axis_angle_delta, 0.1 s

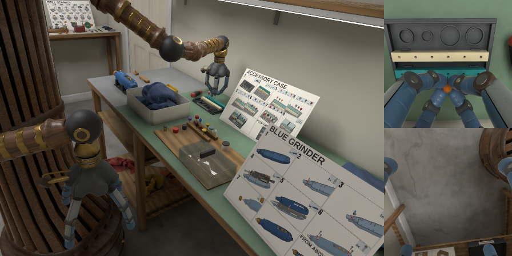R 503 -303 57, 0 0 -100, 0 100 0, 195, tips 0 -110 179, 109 0 179, 0 109 179, -109 0 179. L 578 710 76, 0 0 -100, -99 -15 0, 10, tips 0 14 178, 15 0 178, 0 -16 178, -15 0 178. Base. Camera 903 -734 663, -26 83 -50, 94 34 7

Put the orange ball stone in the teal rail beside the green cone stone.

right position: 0.0 0.0 0.0; rotation: 0.23 -0.97 -0.06 0.1
left position: 0.0 0.0 -0.5; gripper: 0.0; thumb: 0.0 -0.7 -0.3; index: -1.1 0.0 -0.6; middle: 0.0 1.2 -0.7; ring: 1.0 -0.1 -0.5
base: 0.0 0.0 0.0
